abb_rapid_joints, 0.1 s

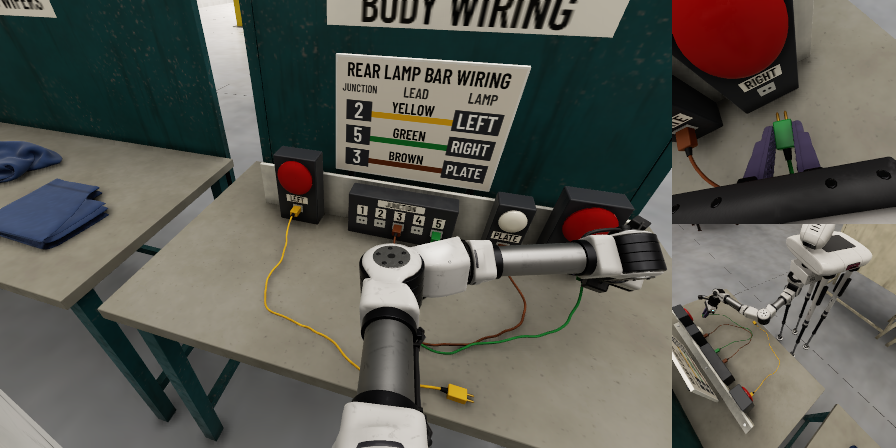R joints -26 83 85 90 133 73 -62, 918 -189 95, 66 -6 -75, -8 -100 1, 21. Torso joints 620. Base. Camera 246 41 604, 69 38 -62, 48 -88 0
MoveAbsJ [-26.5,82.6,85.1,89.8,133.2,72.9,-62.1], vmax, fine, tool0;
g_MoveTo 20.9;
Set_torso [620.0];
Set_base [0.0,0.0,0.0];

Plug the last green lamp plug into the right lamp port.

MoveAbsJ [-20.9,81.8,85.7,80.1,136.6,74.5,-68.0], vmax, fine, tool0;
g_MoveTo 0.0;
Set_base [-0.1,0.0,0.0];
